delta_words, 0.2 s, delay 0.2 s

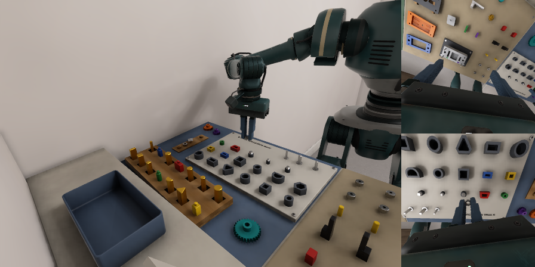R 123 331 633, -3 100 0, -85 -2 53, 12. L 416 149 246, 0 100 0, -83 0 56, 110. Base. Camera 420, -4 44 90, 100 8 0

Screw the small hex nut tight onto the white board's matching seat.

R right 54 down 28 near 51 ccw 14 close 6 L right 0 B500500500
